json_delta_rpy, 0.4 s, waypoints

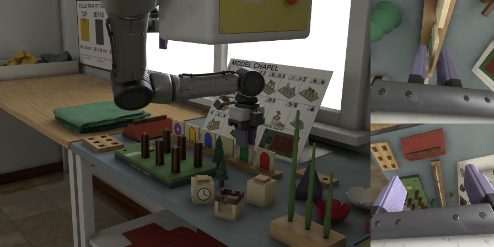R 640 -200 309, 0 0 -100, 0 -100 0, 94. L 143 -190 77, 0 0 -100, -1 -100 0, 20. Base. Camera -730 705 459, 76 -59 -26, -61 -79 1

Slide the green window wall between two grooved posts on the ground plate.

{"left": {"position": {"x": -0.1, "y": 0.3, "z": -26.1}}, "base": {"forward": 0.2, "left": 0.0, "turn_left": 0.0}}
